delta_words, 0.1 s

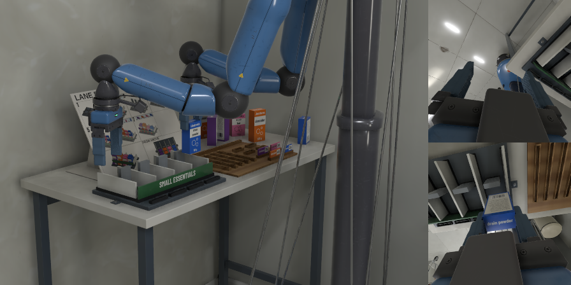R -70 471 2052, -1 100 1, 62 0 78, 52. L -271 465 1663, 0 100 0, 26 0 97, 94. Base. Camera 640, 0 25 97, 100 0 0

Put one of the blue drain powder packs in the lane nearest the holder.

R left 11 down 12 near 8 tipaway 0 close 9 L right 1 B500500500
